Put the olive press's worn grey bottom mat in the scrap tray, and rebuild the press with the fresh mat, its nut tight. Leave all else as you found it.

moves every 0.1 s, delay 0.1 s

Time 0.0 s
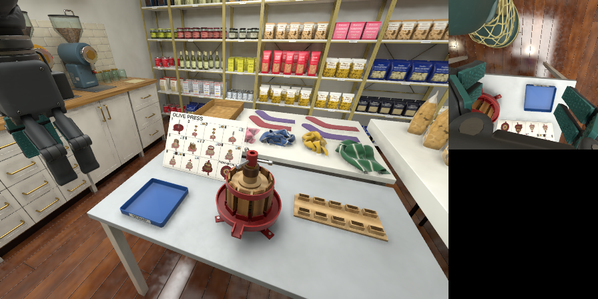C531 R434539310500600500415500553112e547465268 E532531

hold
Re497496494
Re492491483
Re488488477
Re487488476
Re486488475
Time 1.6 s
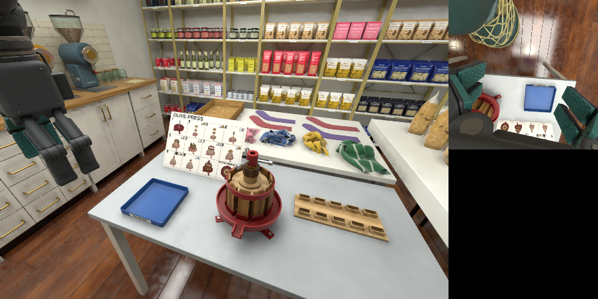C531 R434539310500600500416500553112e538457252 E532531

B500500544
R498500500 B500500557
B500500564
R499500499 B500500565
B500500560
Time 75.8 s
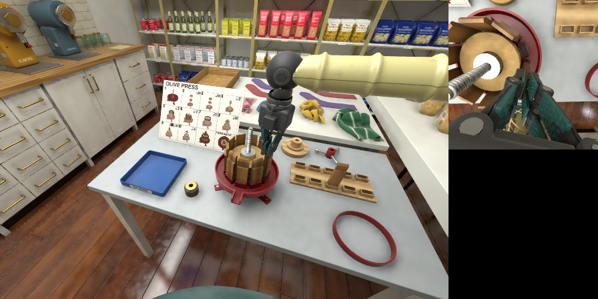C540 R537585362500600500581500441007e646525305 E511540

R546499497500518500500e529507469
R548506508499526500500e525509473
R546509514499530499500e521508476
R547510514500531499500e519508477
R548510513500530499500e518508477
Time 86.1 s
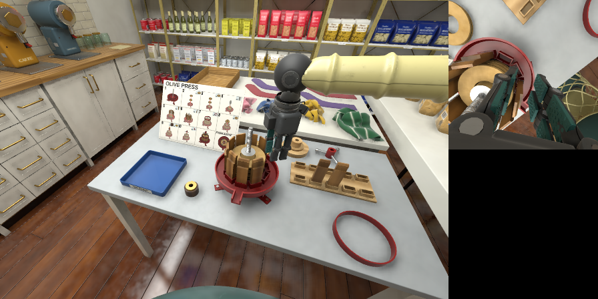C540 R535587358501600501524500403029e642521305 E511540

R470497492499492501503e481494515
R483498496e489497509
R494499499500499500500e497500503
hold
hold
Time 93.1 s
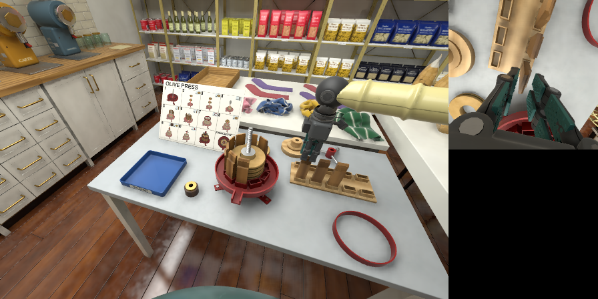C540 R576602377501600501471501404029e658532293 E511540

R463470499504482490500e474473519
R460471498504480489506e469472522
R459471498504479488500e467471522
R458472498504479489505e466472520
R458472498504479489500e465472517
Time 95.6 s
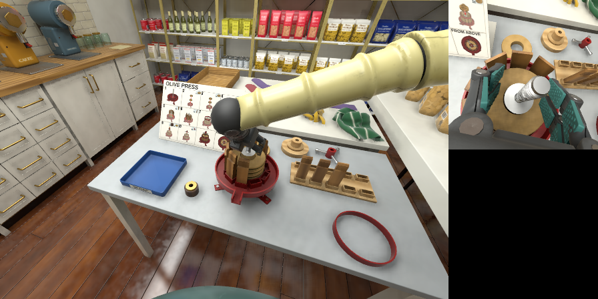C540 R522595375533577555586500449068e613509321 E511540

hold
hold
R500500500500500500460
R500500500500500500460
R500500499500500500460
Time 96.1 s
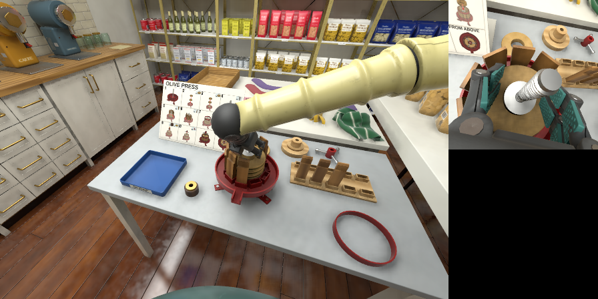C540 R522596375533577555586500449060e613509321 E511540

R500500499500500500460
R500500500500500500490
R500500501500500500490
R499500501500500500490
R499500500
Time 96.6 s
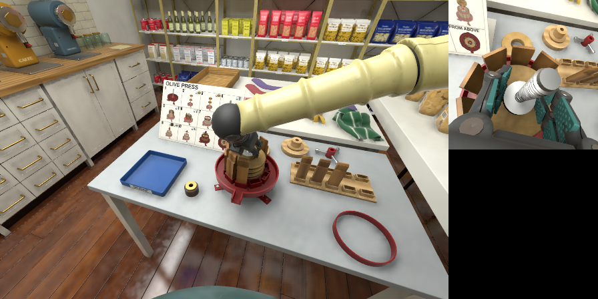C540 R521596375533577555586500449048e613509321 E511540

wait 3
R500500500
hold
hold
R500486500
R500471500e504487489
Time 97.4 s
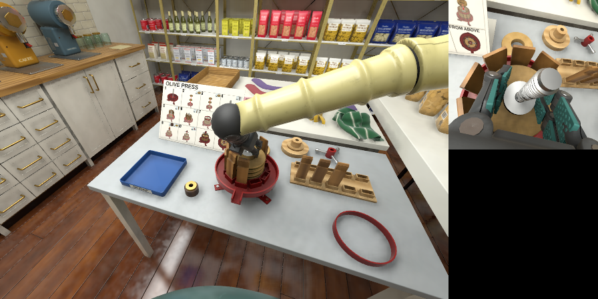C540 R522596375533577555586500449048e613509321 E511540

R499459499e505484486
R500456500e504482484
R500453501e503481482
R500453501e503483483
R499453500e502483484
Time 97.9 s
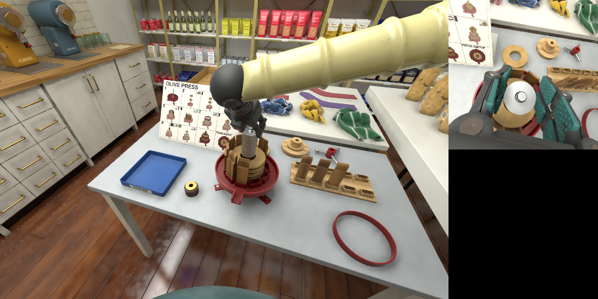C540 R522570375532577555586500449048e616498311 E511540

R499454500e501483484
R500453500e500484485
R500452500e500485485
R500451501e498485485
R497456502e495486488
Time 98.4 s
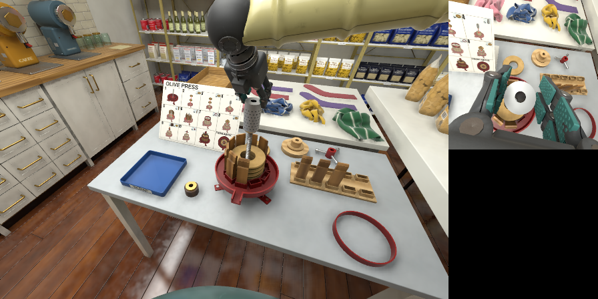C540 R522544375532577555586500449048e616489302 E511540

R485480507e484491503
R471507512e472498518
R463526516e466504526
R463533515e465507527
R465534514501500500500e466509527
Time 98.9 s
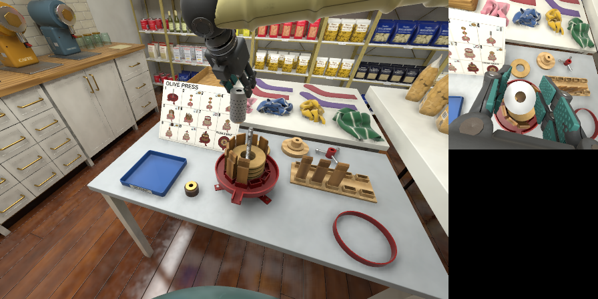C540 R509546380533577555586499449048e606488308 E511540

R464534514e466511526
R463535515e464513526
R464535514e465515524
R465535514e465516523
R466537514e465518522
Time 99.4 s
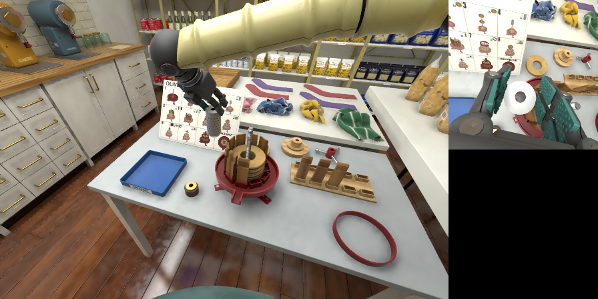C540 R487567390533577555586500449048e581496325 E511540

R471541512e470520521
R478544509e475521519
R486548505e482522518
R492551502e488523516
R497552500e492525515
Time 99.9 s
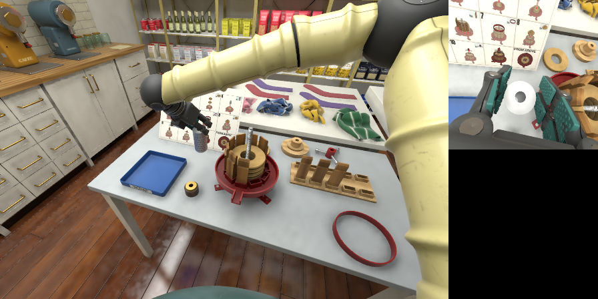C540 R477592394533576555586500449048e568508335 E511540

R500550499e493525514
R500542499e494521512
R500535499e495517509
R500524499e497512506
R499514499
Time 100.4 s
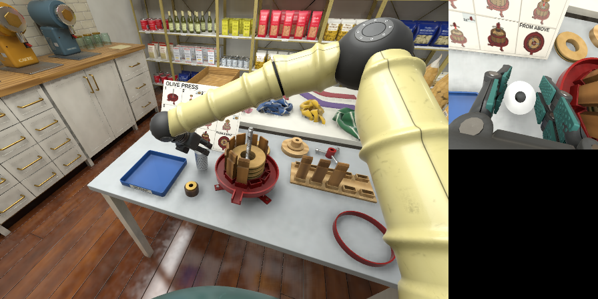C540 R477614394533576556586500449048e565518341 E511540

R499507499
R500502499
hold
hold
R500500500500500500500
hold
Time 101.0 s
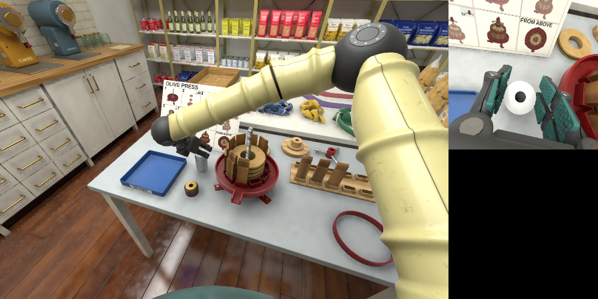C540 R476615394533576556586500449048e564519342 E511540

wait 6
R500499500500500500516
R500500500
hold
hold
hold
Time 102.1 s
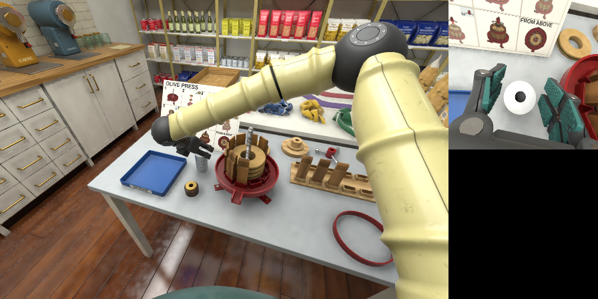C540 R476615394533576556586500449064e564519342 E511540

hold
R500487500
R500473500499500500500e506487493
R500460499499500501500e512484491
R501452500499499503497e515480488
R505448498498499503500e521477485
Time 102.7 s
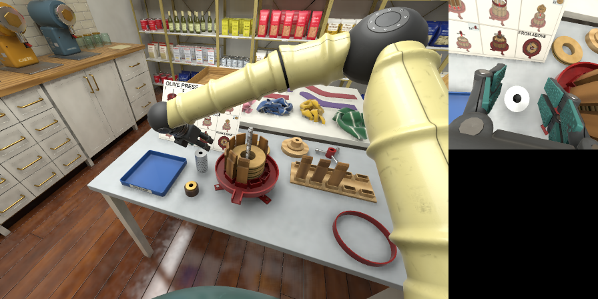C540 R477599394531578555586502450063e569511337 E511540

R512450495497499503496e526479484
R524458490498499504500e537482482
R534466486498499504500e546485480
R541472483498499503500e550489478
R544475481498499503497e552492476
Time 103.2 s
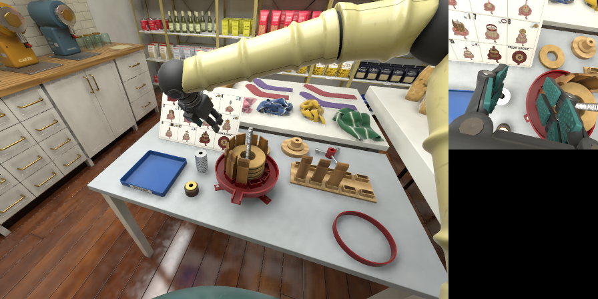C540 R491577388524582553587506452059e590502327 E511540

R544477481497499503500e552495474
R545476481497500503500e551496472
R544477481497500503500e550498470
R544477481497499503497e549501469
R545477481498499503500e548503467
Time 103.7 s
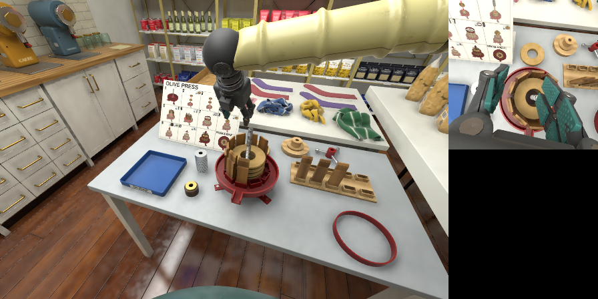C540 R515563377517585550588509453053e619500311 E511540

R545480481498500503500e546505466
R544492481497499503497e546513468
R540508482496499504496e543521473
R526529489496499504500e532525487
R511546495497499504500e518526501
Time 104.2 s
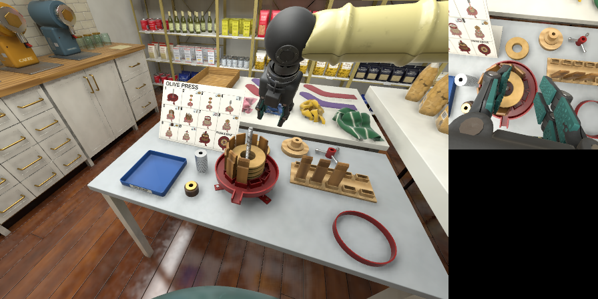C540 R537564368509588546588514455049e642509296 E511540

R501554499497499503500e511526509
R499554499498499503497e507526512
R497546501498499503500e504522512
R493538502498500503500e499517513
R488527505e493511515
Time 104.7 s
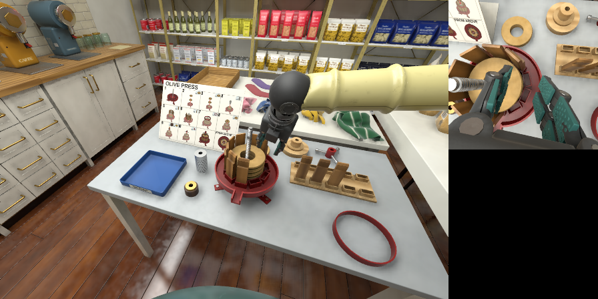C540 R536590368504591542588517455046e645521302 E511540

R487518506e490506515
R491508504
R497502501
hold
hold
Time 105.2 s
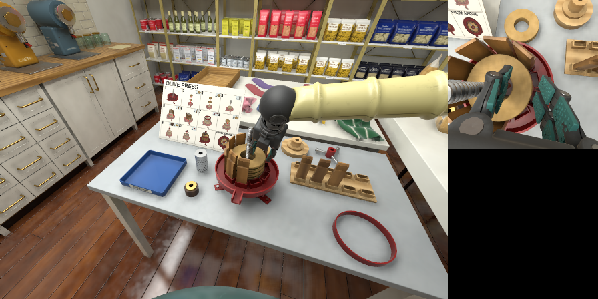C540 R532595370503591542588517455046e642523306 E511540

R500506500500499500500
R500511500
R500512500
R500510500
R499506500
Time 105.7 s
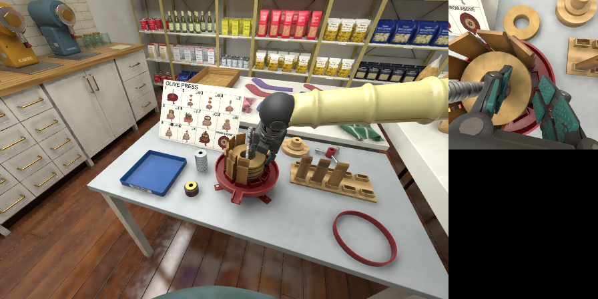C540 R533600370503591542588517456046e643524307 E511540

hold
hold
R500499500500500500460
R500500500500500500460
R500500500500500500460
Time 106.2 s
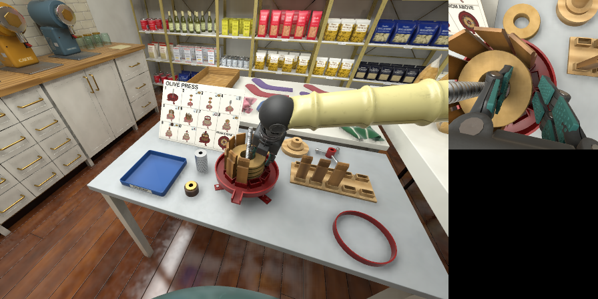C540 R533600370503591542588518456036e642524307 E511540

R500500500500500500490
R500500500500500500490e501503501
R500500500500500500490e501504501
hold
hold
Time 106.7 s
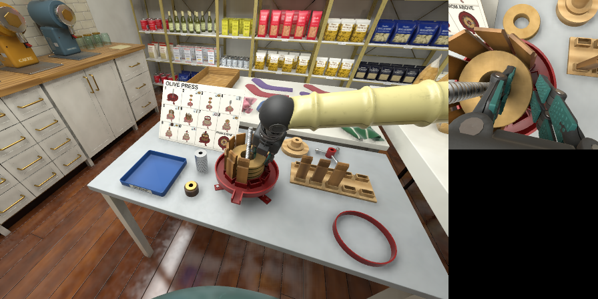C540 R533600370503591542588517456036e643525308 E511540

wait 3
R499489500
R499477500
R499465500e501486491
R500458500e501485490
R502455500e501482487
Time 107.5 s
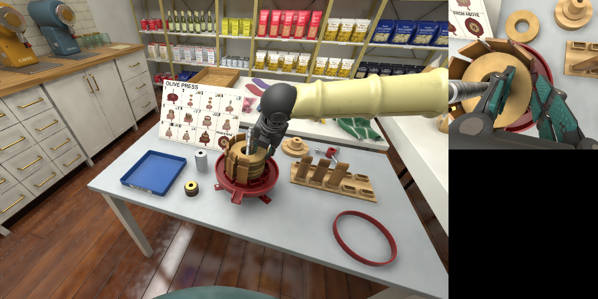C540 R532589370503591542588518456037e643519304 E511540

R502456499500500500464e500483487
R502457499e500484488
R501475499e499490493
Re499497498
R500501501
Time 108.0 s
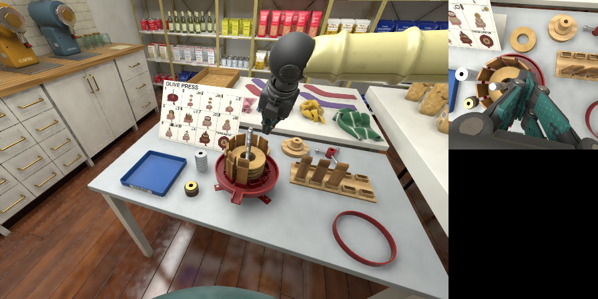C540 R534570370503591542588518456000e643513299 E511540

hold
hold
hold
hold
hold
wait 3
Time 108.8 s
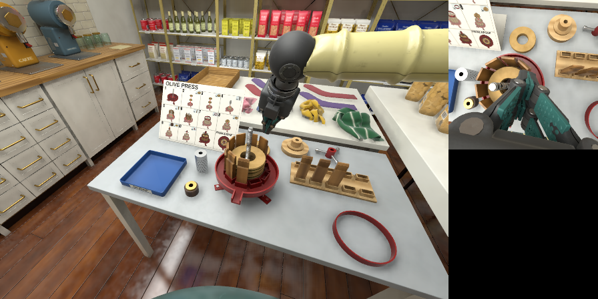C540 R534570370503591542588518456000e643513299 E511540

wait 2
R502511499500500500513
R504523497500500500534
R506534496e507515503
R506539496500500500529e508519505
R503537498e504517507
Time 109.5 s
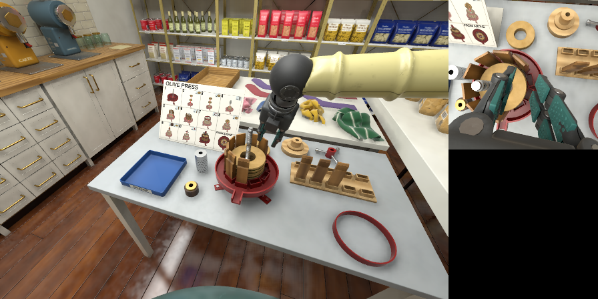C540 R536584369503591542588518456045e646519300 E511540

R498530500e498512510
R491521503e493507513
R488514505e491504513
R492507504
hold
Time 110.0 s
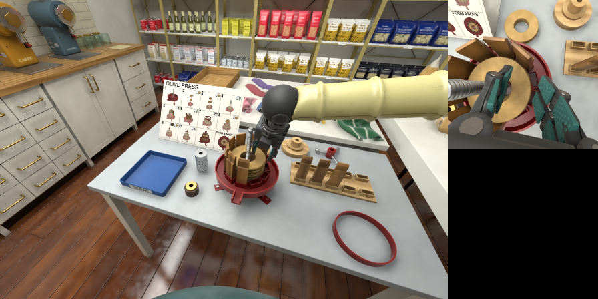C540 R533595370503591542588517456045e643523306 E511540

hold
hold
hold
R500506498
R500512496
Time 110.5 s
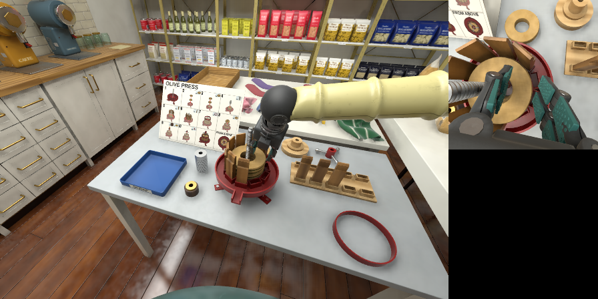C540 R533596370503591542588518456045e643523306 E511540

R500513497
R499511498
R499506499
hold
R500500500
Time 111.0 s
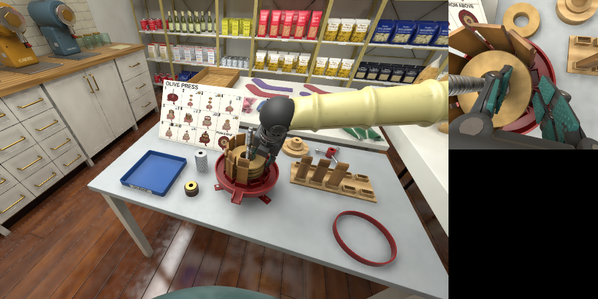C540 R533601369503591542588518456045e643524307 E511540

R500500500500500500460
R500500500500500500460
R499499500500500500460
R500500499500500500490
R500500500500500500490
R500500500500500499490e500503502
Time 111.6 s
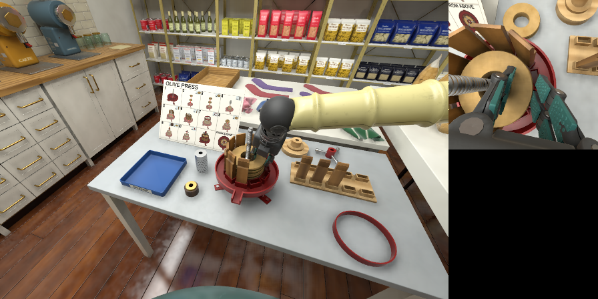C540 R533601369503590542588518456035e643524307 E511540

hold
hold
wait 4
R500501500
hold
hold
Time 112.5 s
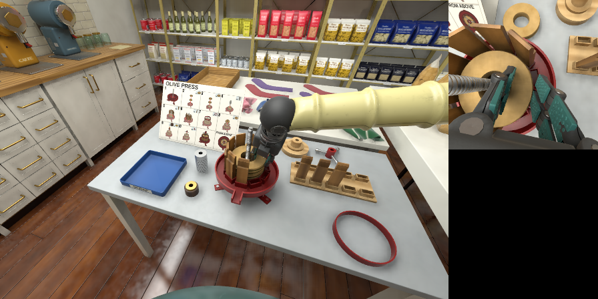C540 R533601369503590542588518456035e643525307 E511540

R500487500
R500473501
R499458500e500483489
R500450499e501482487
R502446500e501480485
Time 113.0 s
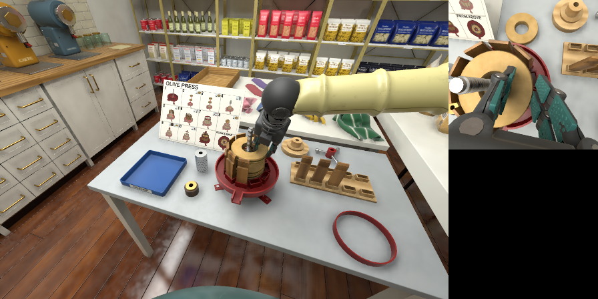C540 R533584369504591542588517456035e643518303 E511540

R503445499e501480484
R503447499e501482484
R504450498500498500500e502485485
R508463497500493500500
R515480494500488501500
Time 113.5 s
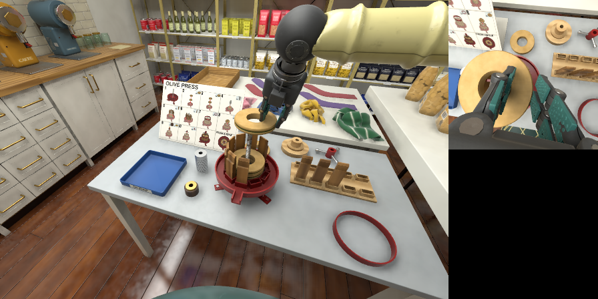C540 R536558368501591542590517461035e645510294 E511540

R527502490500485501500
R536519486500485500500e541534470
R540527484500485500500e542541467
R541527484500484501500e540541461
R541527483500484500500e537540458
